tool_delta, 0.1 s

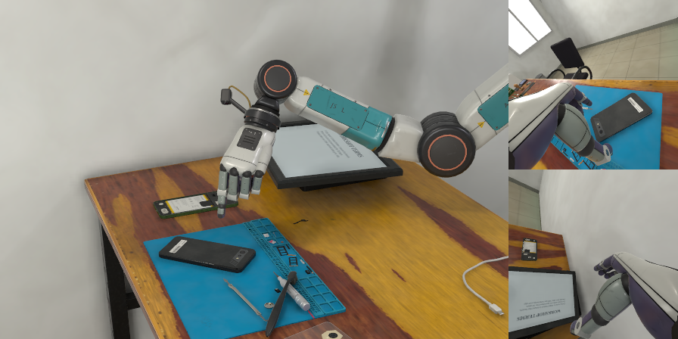R 186 289 1651, 0 100 0, -91 0 40, 93, tips 15 -10 122, 21 103 119, 4 105 123, -13 105 119, -28 101 98. L -53 587 1259, -14 99 8, 37 -2 93, 50, tips 15 0 122, 15 -95 121, 7 -37 86, -9 -31 78, -18 -32 70. Camera 692, -1 39 92, 100 2 0

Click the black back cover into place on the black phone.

done
